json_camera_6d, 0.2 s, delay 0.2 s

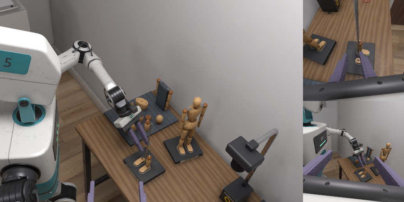R -100 248 995, -10 -58 81, 99 4 15, 128. L -34 194 1504, 43 84 32, -61 54 -59, 35. Base. Camera 1346, 11 -68 -73
{"right": {"position": [-0.100, 0.248, 0.995], "rotation": [0.121, -0.814, -0.568, 0.988, 0.044, 0.147], "gripper": 0.128}, "left": {"position": [-0.034, 0.194, 1.504], "rotation": [0.667, -0.058, -0.743, -0.607, 0.535, -0.588], "gripper": 0.035}, "base": [0.000, 0.000, 0.000]}

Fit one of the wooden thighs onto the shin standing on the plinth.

{"right": {"position": [-0.100, 0.248, 0.995], "rotation": [0.120, -0.815, -0.567, 0.988, 0.043, 0.147], "gripper": 0.128}, "left": {"position": [-0.052, 0.101, 1.567], "rotation": [0.815, -0.163, -0.556, -0.322, 0.670, -0.669], "gripper": 0.044}, "base": [0.000, 0.000, 0.000]}
